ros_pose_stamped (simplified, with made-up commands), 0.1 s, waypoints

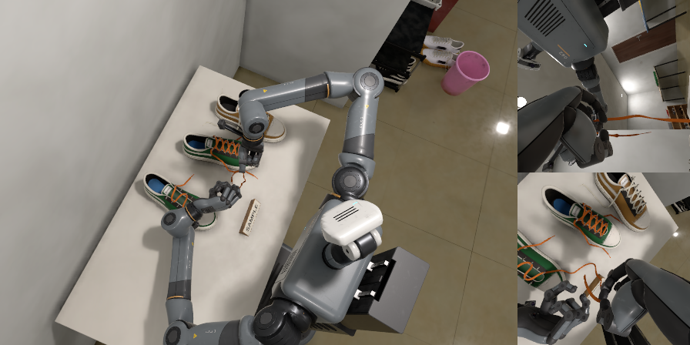R 383 -139 264, -24 74 -62, 0 -64 -77, 0, tips 17 39 108, 24 50 110, 6 45 63, -14 43 56. L 406 -106 207, 9 -99 -6, 86 11 -50, 3, tips 17 -33 107, 25 -61 109, 6 -44 75, -13 -40 67. Base. Camera 238 274 1452, 8 -35 -93, -86 -50 11
right_pose: {position: {x: 0.3834, y: -0.1392, z: 0.2644}, orientation: {x: -0.899, y: -0.053, z: 0.109, w: 0.420}}
right_gripper: {position: 0.0000}
right_thumb: {thumb_x: 0.0172, thumb_y: 0.0388, thumb_z: 0.1078}
right_index: {index_x: 0.0242, index_y: 0.0505, index_z: 0.1096}
right_middle: {middle_x: 0.0056, middle_y: 0.0450, middle_z: 0.0630}
right_ring: {ring_x: -0.0136, ring_y: 0.0433, ring_z: 0.0561}
left_pose: {position: {x: 0.4062, y: -0.1065, z: 0.2069}, orientation: {x: 0.334, y: 0.648, z: -0.578, w: 0.367}}
left_gripper: {position: 0.0034}
left_thumb: {thumb_x: 0.0172, thumb_y: -0.0325, thumb_z: 0.1075}
left_index: {index_x: 0.0252, index_y: -0.0607, index_z: 0.1093}
left_middle: {middle_x: 0.0056, middle_y: -0.0440, middle_z: 0.0746}
left_ring: {ring_x: -0.0131, ring_y: -0.0402, ring_z: 0.0666}
base: {forward: 0.0000, left: 0.0000, turn_left: 0.000}

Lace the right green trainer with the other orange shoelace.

right_pose: {position: {x: 0.3842, y: -0.1406, z: 0.2648}, orientation: {x: -0.900, y: -0.052, z: 0.110, w: 0.419}}
right_thumb: {thumb_x: 0.0185, thumb_y: 0.0456, thumb_z: 0.1044}
right_index: {index_x: 0.0242, index_y: 0.0439, index_z: 0.1051}
right_ring: {ring_x: -0.0134, ring_y: 0.0433, ring_z: 0.0561}
left_pose: {position: {x: 0.4107, y: -0.1340, z: 0.2025}, orientation: {x: 0.336, y: 0.647, z: -0.577, w: 0.369}}
left_gripper: {position: 0.0037}
left_thumb: {thumb_x: 0.0167, thumb_y: -0.0321, thumb_z: 0.1078}
left_index: {index_x: 0.0253, index_y: -0.0607, index_z: 0.1093}
left_middle: {middle_x: 0.0056, middle_y: -0.0441, middle_z: 0.0747}
left_ring: {ring_x: -0.0133, ring_y: -0.0402, ring_z: 0.0663}
base: {forward: -0.0002, left: 0.0000, turn_left: -0.001}
